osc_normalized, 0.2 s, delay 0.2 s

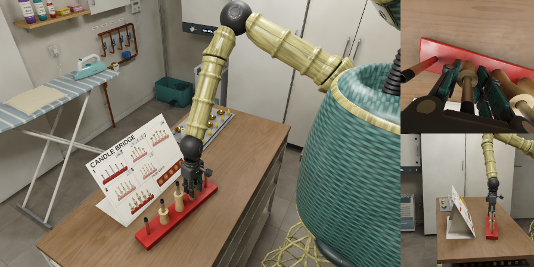R 570 74 85, 1 -1 -100, 22 97 0, 33. Base. Camera 142 716 947, 42 -69 -60, -86 -51 -1

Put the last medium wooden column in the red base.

[0.000, 0.000, 0.000, 0.000, 0.000, 0.000, 0.14, 0.000, 0.000, 0.000]
